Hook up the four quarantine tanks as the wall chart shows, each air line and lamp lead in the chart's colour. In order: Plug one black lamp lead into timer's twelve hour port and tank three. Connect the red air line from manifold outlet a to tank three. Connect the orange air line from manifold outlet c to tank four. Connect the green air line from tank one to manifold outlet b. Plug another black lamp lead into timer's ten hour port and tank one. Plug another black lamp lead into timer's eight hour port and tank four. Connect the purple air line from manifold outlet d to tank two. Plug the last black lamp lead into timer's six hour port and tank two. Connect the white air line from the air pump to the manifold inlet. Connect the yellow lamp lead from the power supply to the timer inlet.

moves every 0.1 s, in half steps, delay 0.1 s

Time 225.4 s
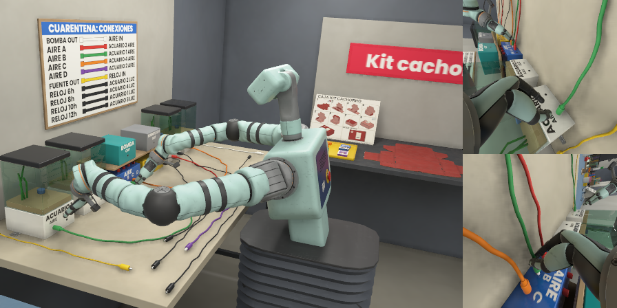C517 R419661645448578535465518408000t516533605i514549606m506537554e512609683 L386648546436577496485482403009t513476604i513445605m505464562e467607483

Rt498513495i502486494
Rt498514495i502485494m500500499
hold
R505496503
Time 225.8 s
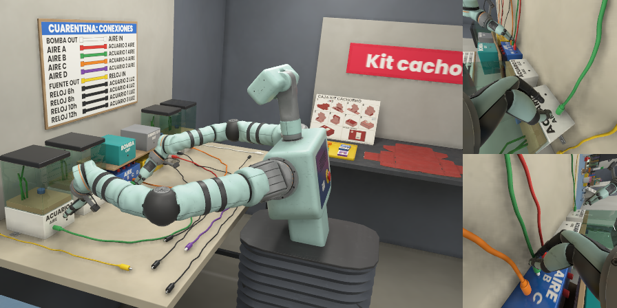C517 R419661645448578535465518408000t516533604i513549606m506538553e512609683 L386648546436577496485482403009t513476604i513445605m505464562e467607483

R512496501
R519496497
R527492493t498509496i502489496
R522488494t498506498i502492498
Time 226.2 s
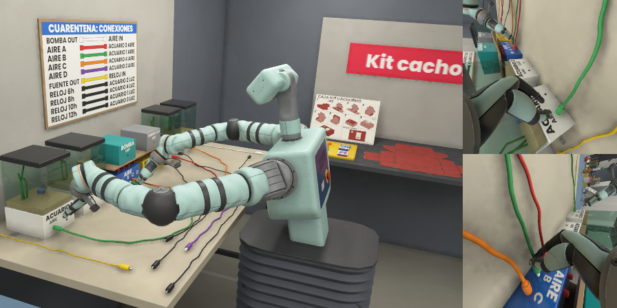C517 R421660645448578535465518408000t516534605i513549606m506538553e514608685 L385649547436577496485482403009t513476604i513445605m505464562e467607483

R514490495m500500501
Ri501492498
hold
hold
